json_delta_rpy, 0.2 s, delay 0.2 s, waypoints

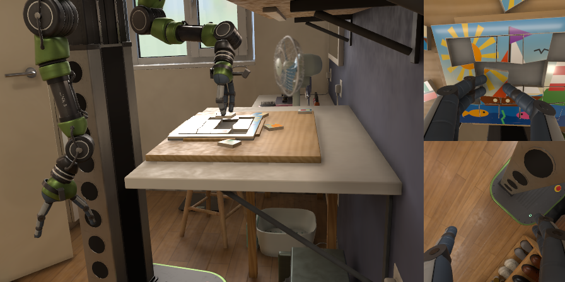R -105 -266 669, -8 10 -99, 67 74 3, 126, tips 0 -75 146, 12 74 147, -12 74 147. L 260 116 935, -1 6 -100, 1 -100 -6, 27, tips 0 23 145, 12 -21 147, -12 -21 147. Base. Camera 669 -1126 1166, -34 91 -25, 94 33 -5

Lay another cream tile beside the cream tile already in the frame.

{"right": {"position": {"x": 0.4, "y": -0.4, "z": -0.1}, "rotation": {"roll": 0.2, "pitch": -0.6, "yaw": -0.2}, "index": {"index_x": 0.0, "index_y": -0.1, "index_z": 0.0}, "middle": {"middle_x": 0.0, "middle_y": -0.1, "middle_z": 0.0}}, "left": {"position": {"x": 5.3, "y": 21.0, "z": -8.0}, "rotation": {"roll": 0.6, "pitch": -0.3, "yaw": 9.0}, "grip": 0.09, "thumb": {"thumb_x": 0.0, "thumb_y": -17.0, "thumb_z": -6.0}, "index": {"index_x": 0.0, "index_y": 15.0, "index_z": -5.0}, "middle": {"middle_x": 0.0, "middle_y": 15.0, "middle_z": -5.0}}, "base": {"forward": -0.4, "left": -0.2, "turn_left": 0.0}}
